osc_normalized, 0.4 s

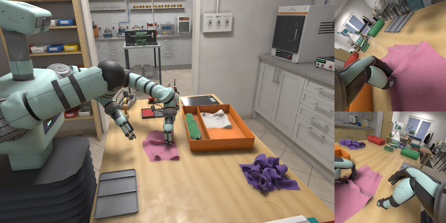R 377 23 992, 50 4 -87, 9 -100 0, 54, tips 13 6 105, 17 73 105, 4 73 105. L 528 34 922, -1 -2 -100, 11 99 -2, 1, tips 14 -35 102, 17 -48 104, 3 -49 104. Base. Camera 430 -789 1448, 11 90 -41, 99 -13 -3

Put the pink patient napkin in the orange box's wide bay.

[0.000, 0.000, 0.000, 0.000, 0.000, 0.000, -0.34, 0.000, 0.000, 0.000, 0.000, 0.000, 0.000, 0.000, 0.000, 0.000, 0.004, 0.003, 0.117, 0.029, 0.113, -0.014, 1.00, 0.000, 0.000, 0.000, 0.000, 0.000, 0.000, 0.000, 0.007, 0.003, 0.000, 0.000, 0.000]
